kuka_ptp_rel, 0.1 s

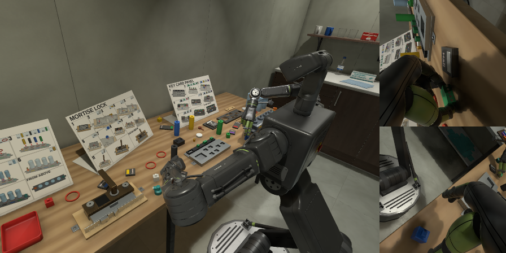R joints 107 73 -119 112 128 -70 -86, 330 -266 81, 0 0 -100, -39 92 0, 96, tips 15 -12 123, 24 106 124, 7 107 125, -10 40 66, -21 39 60. L joints 52 87 -85 119 122 -12 -115, 414 287 14, 71 -2 -71, 1 100 -1, 15, tips 15 -26 124, 16 -67 125, 7 -44 69, -10 -40 62, -21 -39 55. Torso joints 364. Base. Camera -157 785 703, 59 -63 -50, -70 -71 7

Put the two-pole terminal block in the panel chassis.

L: PTP_REL {A1 0.10, A2 0.03, A3 0.03, A4 0.02, A5 -0.18, A6 -0.09, A7 0.25}
L: GRIP(0.1)
L: SET_middle({middle_x 0.0, middle_y 0.0, middle_z -1.9})
L: SET_little({little_x -0.3, little_y -0.6, little_z -1.5})
